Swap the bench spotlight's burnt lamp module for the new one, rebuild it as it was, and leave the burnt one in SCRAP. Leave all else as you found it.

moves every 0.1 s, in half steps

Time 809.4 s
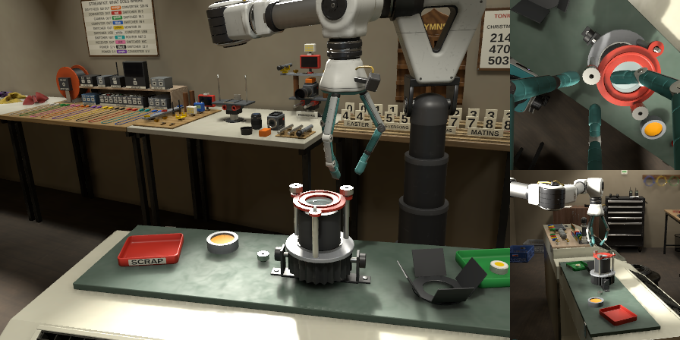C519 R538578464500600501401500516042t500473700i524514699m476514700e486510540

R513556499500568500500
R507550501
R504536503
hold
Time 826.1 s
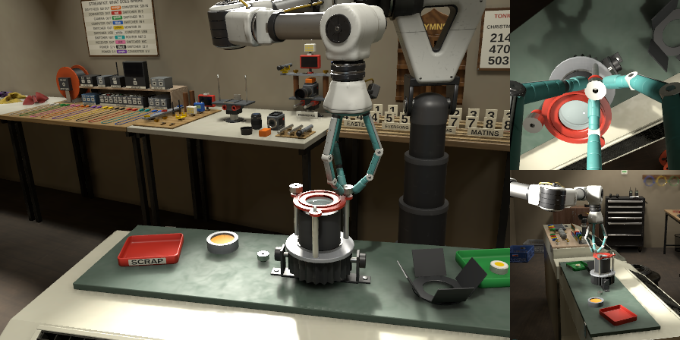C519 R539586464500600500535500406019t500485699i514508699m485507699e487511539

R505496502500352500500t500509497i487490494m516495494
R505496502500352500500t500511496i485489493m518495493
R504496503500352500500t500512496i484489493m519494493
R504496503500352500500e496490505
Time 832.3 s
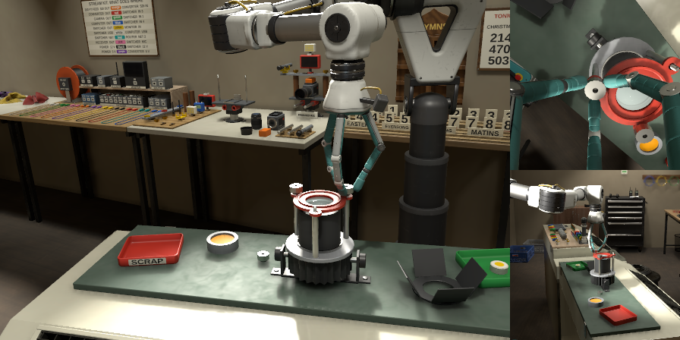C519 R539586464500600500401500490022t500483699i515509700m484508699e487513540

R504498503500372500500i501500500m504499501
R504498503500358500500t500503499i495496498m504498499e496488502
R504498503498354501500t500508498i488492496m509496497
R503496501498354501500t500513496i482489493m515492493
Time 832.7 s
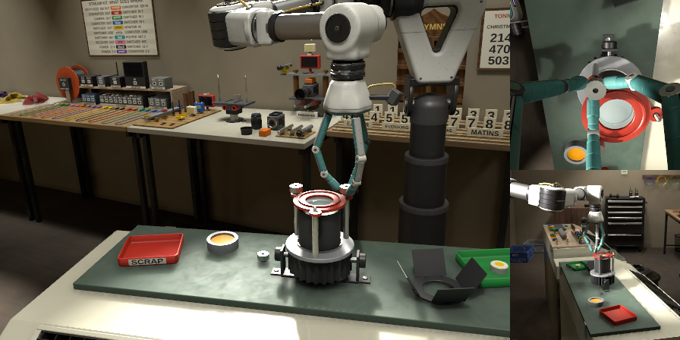C519 R539586464500600500429500429020t500484699i514509700m485506699e487512539

R503496501500354500500t500508498i488492496m512496496
R503496501500354500500i489491495m512497496
R503496501500352500500m512498496e498492501
R504496503500352500500
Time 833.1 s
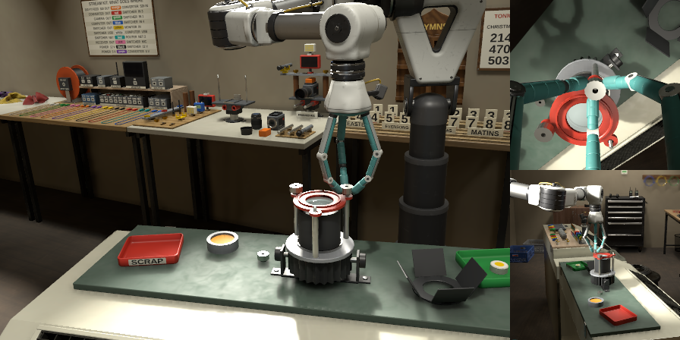C519 R539586464500600500515500401019t500484699i513509699m485505699e487511539

R504496503500352500500m512499496
R504496503500354500500
R504496503500354500500e498490501
R504496503500354500500t500509497i488490495m514498496
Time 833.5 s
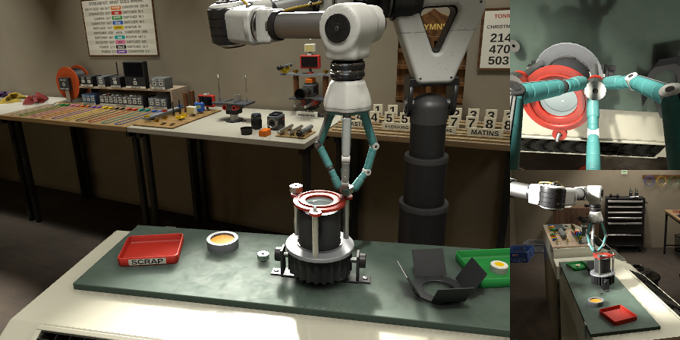C519 R539586464500600500583500444019t500484699i513509699m485506699e487510539

R505496502500352500500t500510497i486489494m516497495
R505496502500352500500t500512496i484488493m518496494
R504496503500352500500m517496494
R504496503500354500500i484489493e497496504
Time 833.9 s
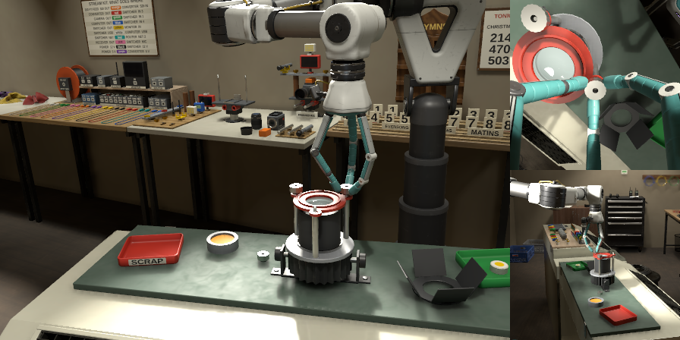C519 R539586464500600500599500514018t500485698i513508699m486506699e487509539

R504496503500354500500
R504496503500354500500
R505496504500352500500e496490505
R505496504499352498500t500507498i489492496m511500497
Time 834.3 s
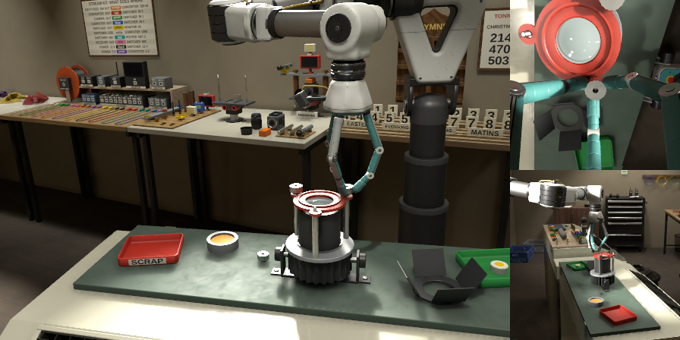C519 R539586464500600500548500588018t500485698i514508699m486506699e487508539

R504496503499352498500
R502496504500354500500t500509497i487491494m513499496
R502496504498354501500t500510496i484490493m514497495
R502496504498360501500t500509497i485491494m512497496e497494504
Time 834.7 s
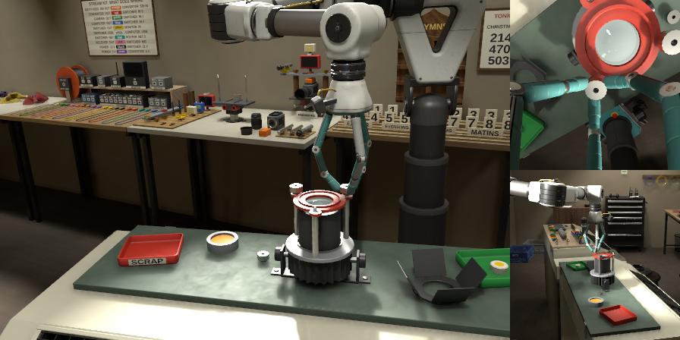C519 R539586464500600500468500595018t500485698i514509699m486507699e487508539

R502496504500398500500t500507498i487492495m510498497
R502496504500444500500
Rm511499497
hold
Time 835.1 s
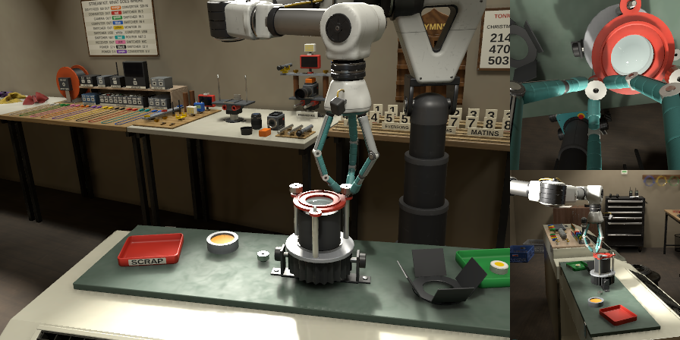C519 R539586464500600500438500578019t500485698i514509699m486507699e487507539

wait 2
R501496502500502500500t500504499i494496498m505499499
R502496504500510500500t500499500i500500501m501500500
R502496504500550500500i501500500m499501500
R502496504500594500500t500498500i501501500m499501500
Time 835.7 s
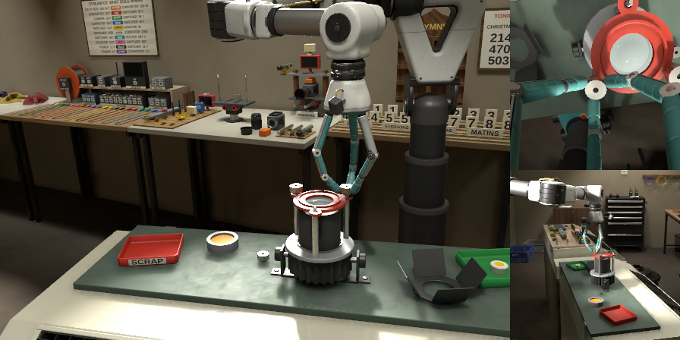C519 R539586464500600500444500583022t500483699i516509700m485507699e487507539

R503498501500628500500t500498500i501501500m498501500
R503498501500642500500t500498500i502502500m497501500e497500504
R503498501500646500500t500498500i502502500m497502500
R504496503501648502500t500498500i503502499m497502500
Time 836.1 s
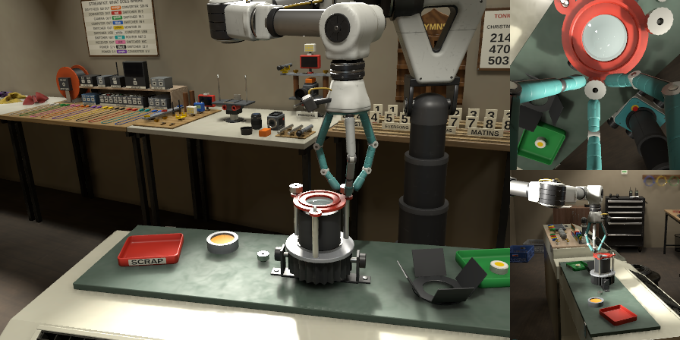C519 R539586464500600500515500599027t500480699i518511700m482509699e486507539

R504496503500648500500t500498500m498502500
R504498503500648500500t500498501m499502500
R501498502500648500500t500498501i501500500
R501498502500648500500e499502503
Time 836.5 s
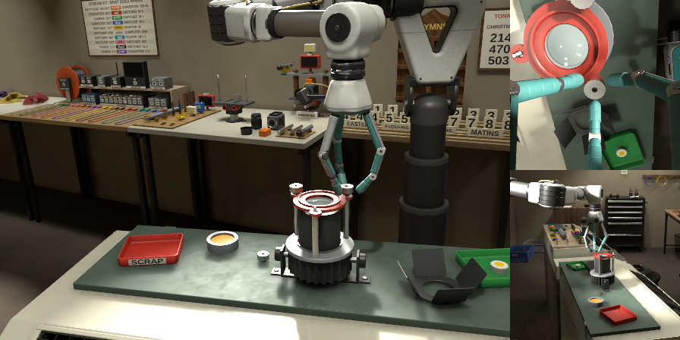C519 R539586464500600500584500555032t500478699i520512699m480511699e486509539

R503496501500648500500
R504498503500648500500
R504498503500648500500
R504498503500648500500
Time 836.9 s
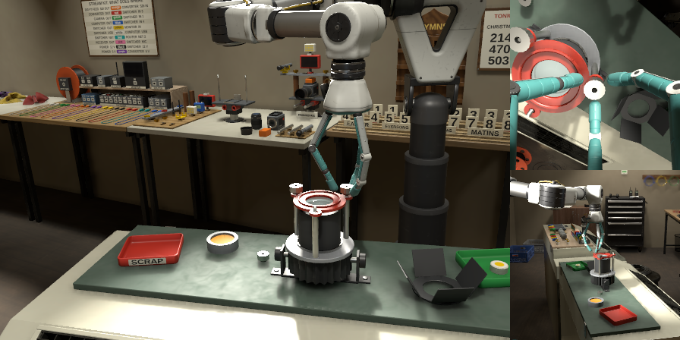C519 R539586464500600500597500475033t500477700i520512699m480511699e487510539

R503496501500648500500e500502500
R504498503500648500500
R502498504500648500500
R502498504500648500500
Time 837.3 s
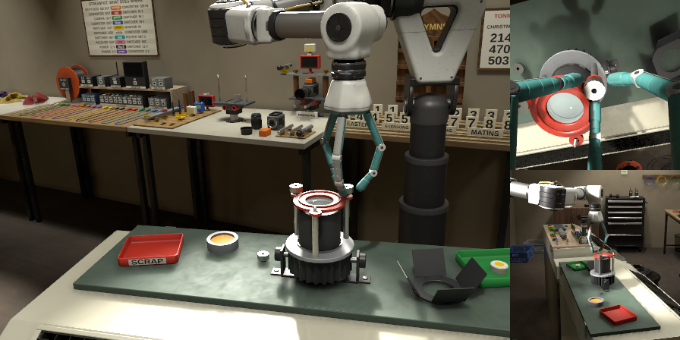C519 R539586464500600500546500411033t500477700i520512699m480511699e487510539

R501496502500648500500
R503498501500648500500e499504503
R503496501500648500500
R504498503500648500500
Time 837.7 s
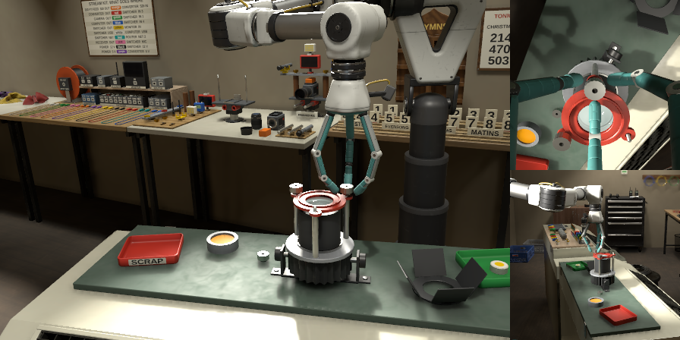C519 R539586464500600500465500407033t500477700i520512699m480511699e487511539

R504498503500648500500
R502498504500646500500e499506503
R501496502500648500500
R501496502500640500500
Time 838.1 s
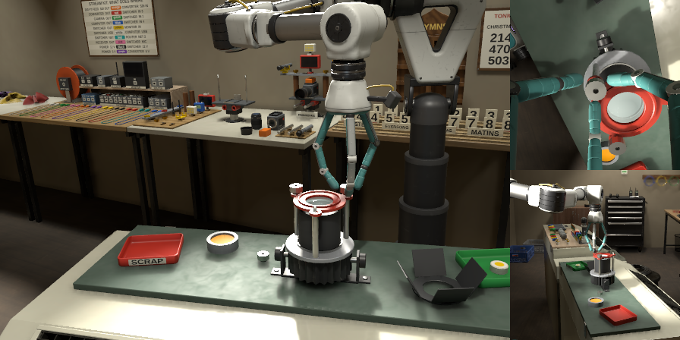C519 R539586464500600501407500463033t500477700i520512699m480511699e487513539

R503496501500602500500
hold
hold
R504498503498506501500
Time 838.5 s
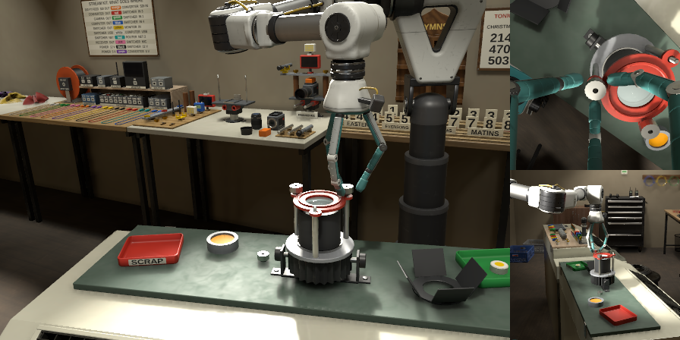C519 R539586464500600501400500506033t500477700i520512699m480511699e487514539

hold
hold
hold
Rt500505500i496497500m504498500
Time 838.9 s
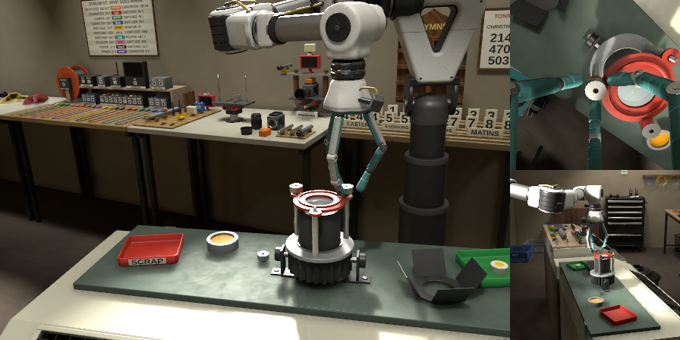C519 R539586464500600500400500508033t500477700i520512699m481511699e487514540

R501498502500498500500i492495500
R501498502500492500500t500505500i496498500m504498500
R501496502500482500500t500505500i496498500m504498500
R504496503500444500500t500501500i499500500m501500500e498492501
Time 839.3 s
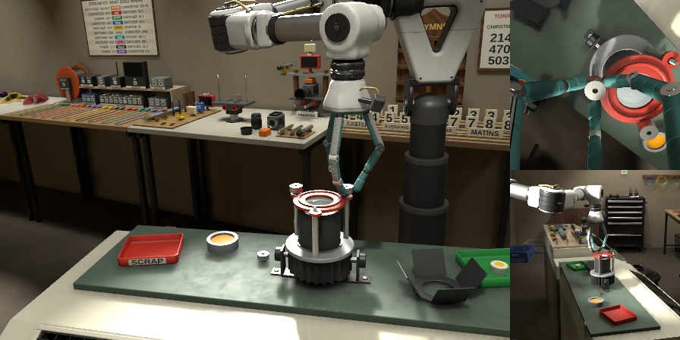C519 R539586464500600500400500502022t500484700i515509700m484509700e487514540

R504496503500404500500t500505498i493496498m507496498
R504498503500372500500t500510496i487491495m513493495
R504498503500360500500t500509497i488490495
R504496503500354500500m511494496e498492501
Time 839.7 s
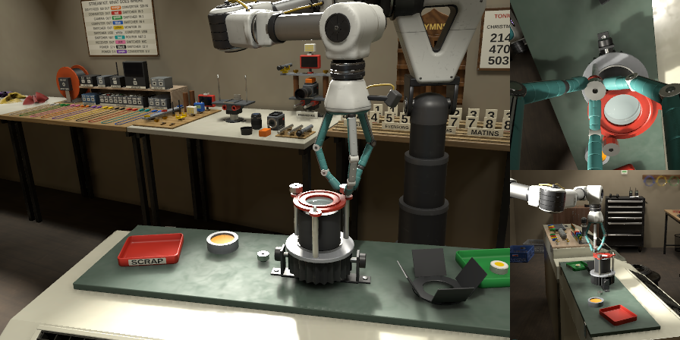C519 R539586464500600500416500446019t500485699i513510699m486508699e487513540

R504496503500354500500
R504496503500354500500i490490495
R504498503500354500500i490489495e498494501
R504496503500352500500
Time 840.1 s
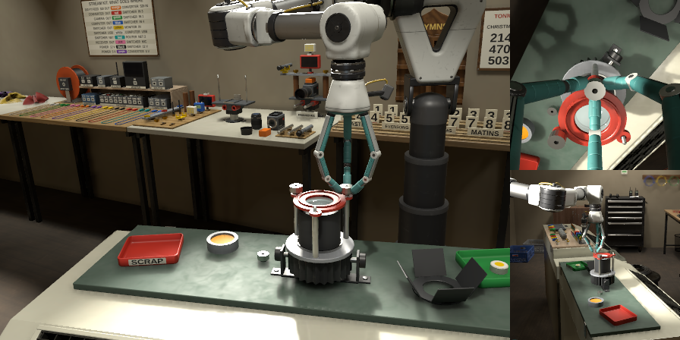C519 R539586464500600500482500402019t500485699i513509699m486508699e487511539

R504496503500352500500
R504496503500352500500e498492501
R504496503500354500500
R504496503498354501500
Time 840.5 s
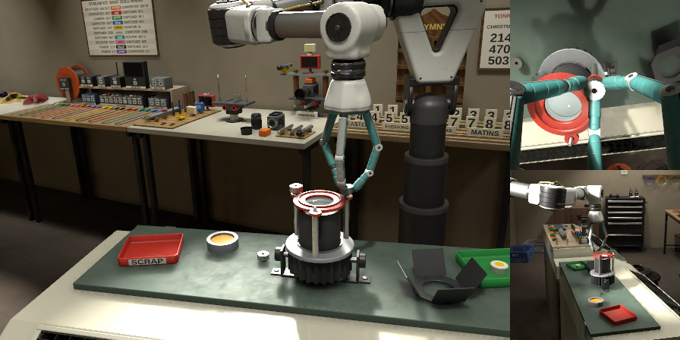C519 R539586464500600500569500428019t500484699i513509699m486508699e487510539

R504496503500354500500i491490496m511496496
R503496501500354500500e498492501
R503496501500352500500
R503494501500352500500
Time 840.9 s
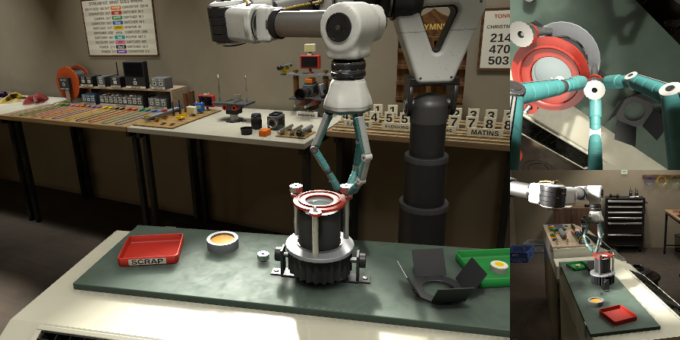C519 R539586464500600500600500502019t500484699i514508699m487508699e487509539

R502494504500352500500
R502494504500354500500e496490505
R504494503500354500500
R504492503500354500500
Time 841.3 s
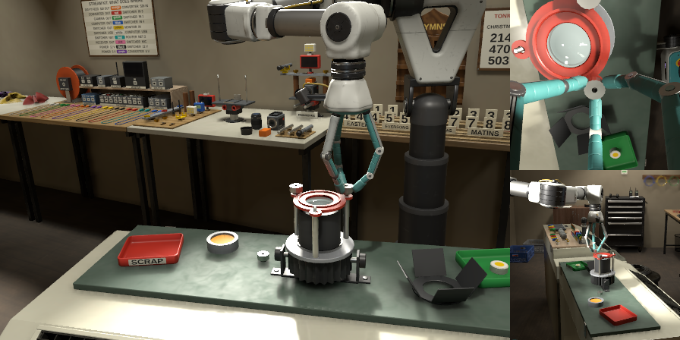C519 R539586464500600500573500568019t500484699i514508699m487508699e487508539

R504492503499354498500
R503492501499354498500t500510496i488489494m510493496
R501496502500354500500t500512496i485489494m511491496e497494504
R501496502498352501500t500513496i483488493m512490495
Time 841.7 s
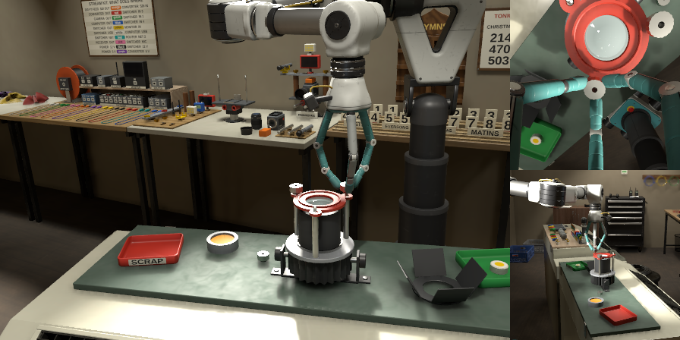C519 R539585464500600500489500599019t500484699i514507699m488509698e487508539

R503494501498360501500t500513496
R504496503500398500500
R503496501500444500500
hold
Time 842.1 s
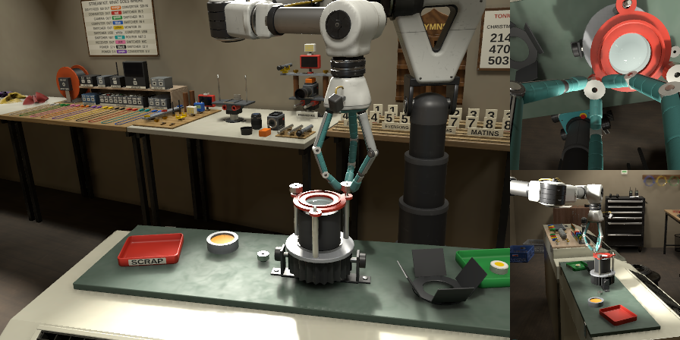C519 R539585464500600500439500579018t500484699i514507699m488508698e487507539

Rt500509497i489491495m506493497
hold
hold
R504490503500510500500
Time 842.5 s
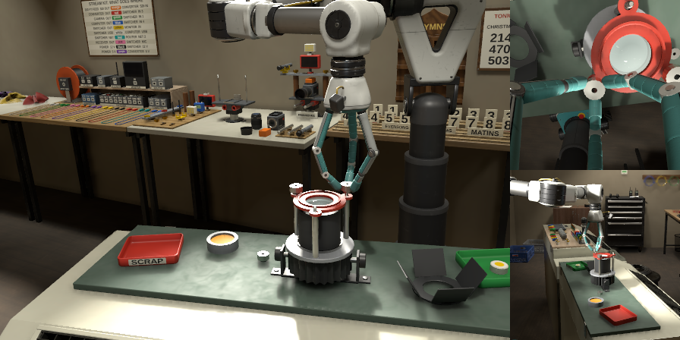C519 R539585464500600500439500579019t500484699i514507699m486508698e487507539

R504480503500520500500
R504470503500532500500
R505462504500540500500
R513452507500544500500e498482501
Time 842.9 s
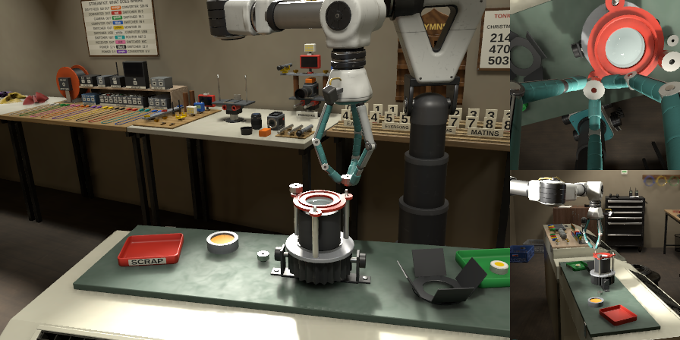C519 R539580464500600500454500589019t500483699i514507699m486508698e487506539

R525444509500546500500e499476498
R546458513500546500500
R563480520500546500500
R573506524501546502500
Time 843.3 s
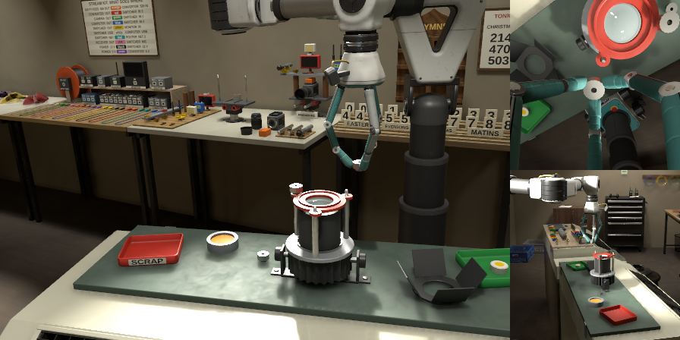C519 R547575466500600500478500598019t500483699i514507699m486508698e487503537

R575522525501546502500
R575536525500546500500
R573544524500546500500
R567550522500546500500m506493498
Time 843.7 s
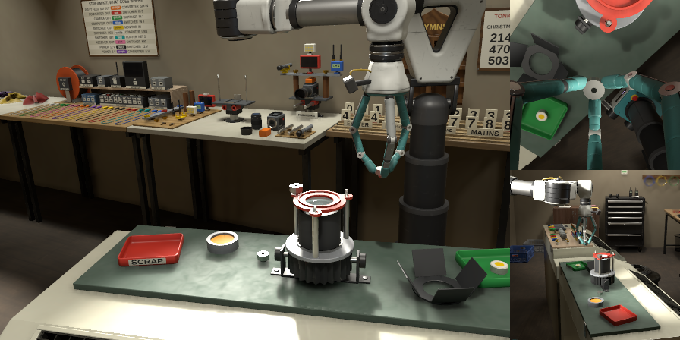C519 R558581470500600500504500600019t500483699i514507699m486508698e491506532

R563554520500546500500
R558560518499546498500
R551566518499546498500e517534486
R537572514499548498500
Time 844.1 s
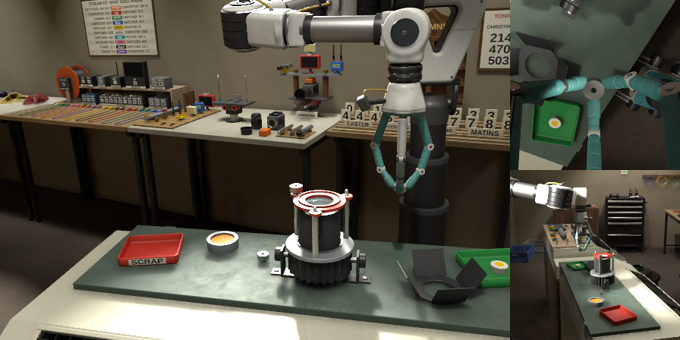C519 R567591472500600500530500595019t500483699i513507699m486507699e494512529

R528578510500546500500
R517580506500546500500
R510582506500546500500
R505582504500546500500
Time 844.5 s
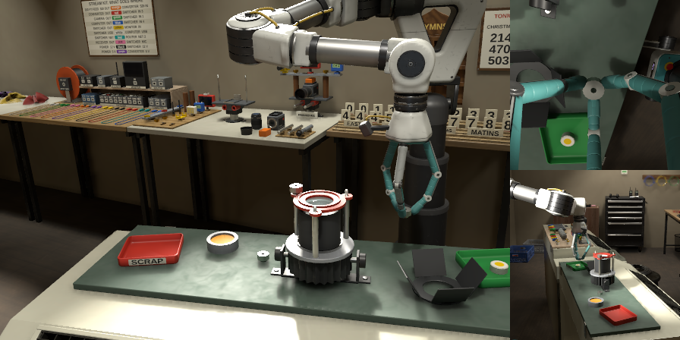C519 R570603473500600500551500586019t500483699i513507699m486507699e497519527

R502584504500546500500
R501584502498542501500
R501582502498534501500
R503576501498522501500t500511497i491490496m507495497
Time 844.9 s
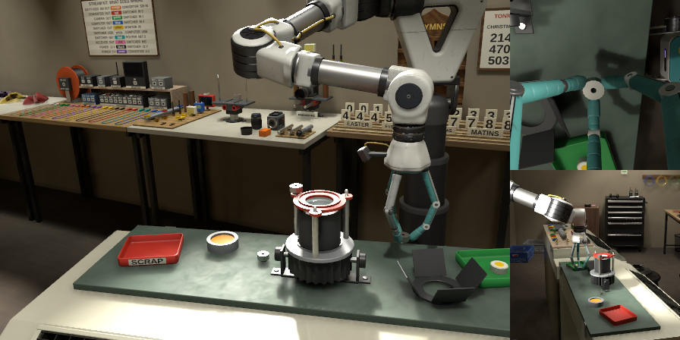C519 R570619473500600500572500569019t500483699i513507699m486507699e499527528

R503568501
R502552504
R502534504e503508501
R502516504e500502500
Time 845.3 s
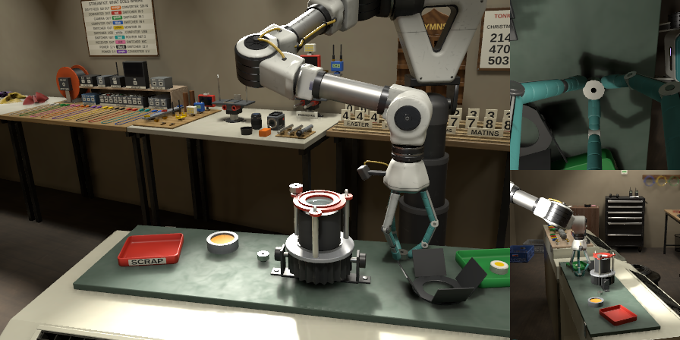C519 R570628474500600500574500567019t500483699i514507699m486507699e501531529

hold
hold
hold
Rt500508498i493493497m505496499
Rt500503499i498498499m502499499
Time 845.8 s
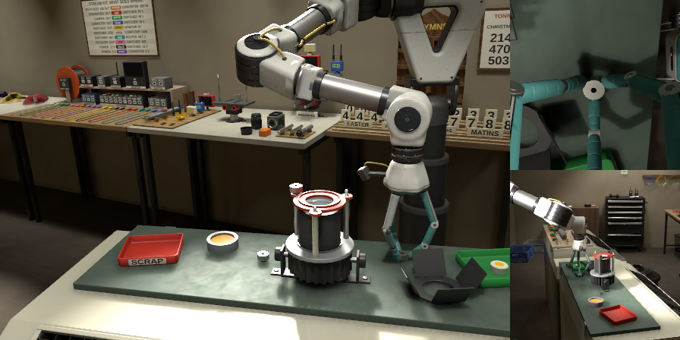C519 R570628473500600500574500567019t500483699i514507699m486507699e501531528

Rt500499500i501500500m499500500
Rt500499500i501500500m499500500
Rt500498500i501501500m498501500
R501496502t500498500i502501500m498501500
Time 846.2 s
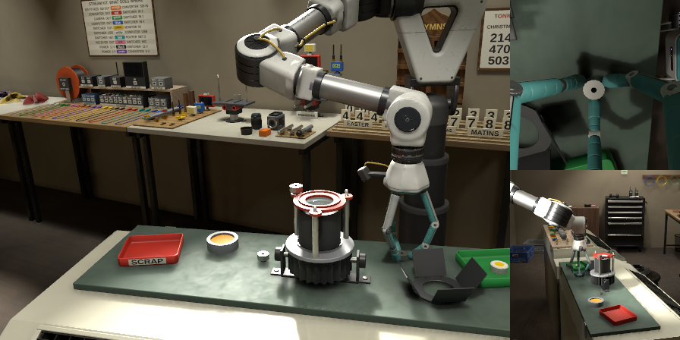C519 R570628473500600500574500567024t500481699i516508699m484508699e501531528

R501480502t500494500i506503500m495503500
R503458501500504500500t500493500i508505500m493504500
R503432501500528500500t500494500
R503414501500558500500m496503500
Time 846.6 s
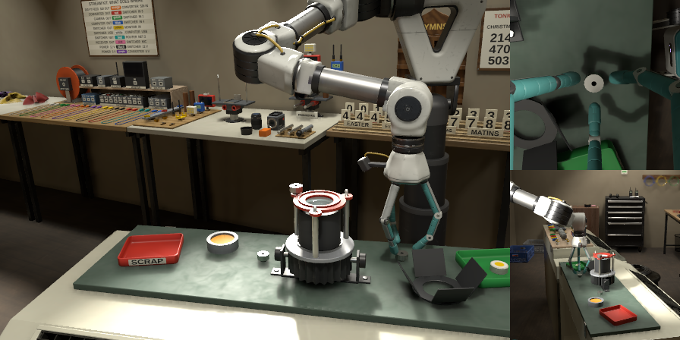C519 R570621473500600500579500562040t500473699i523513699m478512699e500529529

R501404502500594500500m498502501
R501400502500618500500
R504400503500632500500e489472501
R503400501500636500500
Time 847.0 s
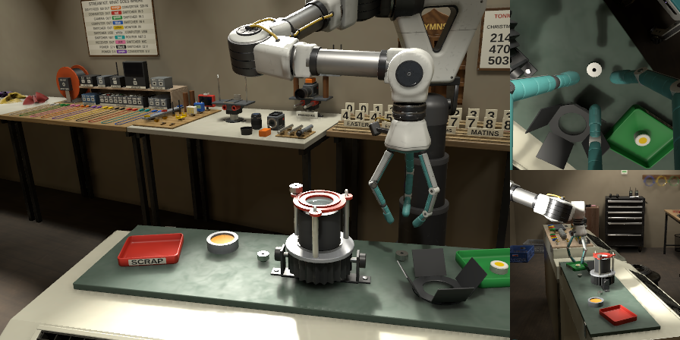C519 R570605473500600499600500501042t500473699i524513699m476514700e498526529

R498400501500638500500i500501501
R492404502502640499500
R478408501502640499500
R461416499502640499500
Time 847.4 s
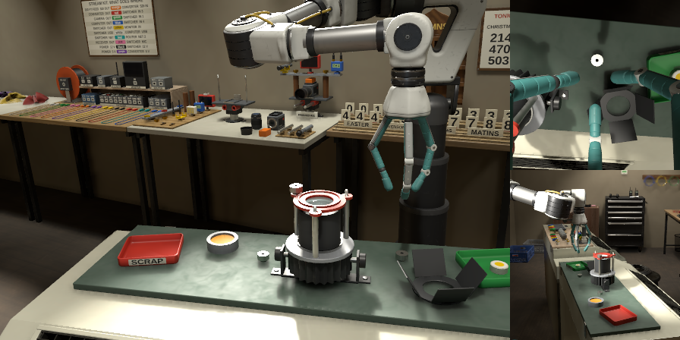C519 R568592473500600499578499437043t500473699i524514700m476514700e496521530

R442428498503640501500e467470532
R428440498503640501500e464468538
R418450497501638502500
R413458495500638500500
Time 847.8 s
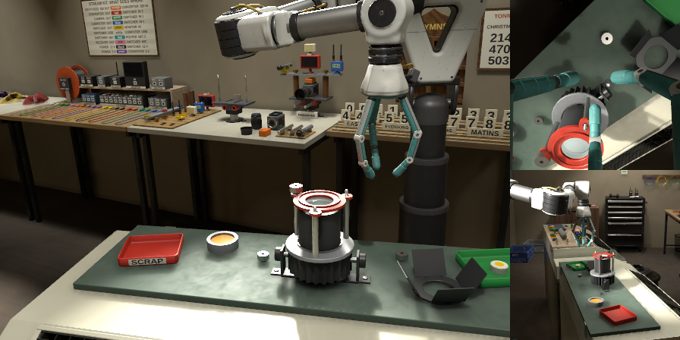C519 R555580472500600500500500400042t500473699i524514700m476514700e491516535

R411466496500638500500
R409470495500640500500
R409474495501640502500
R409474495501640502500e471482548
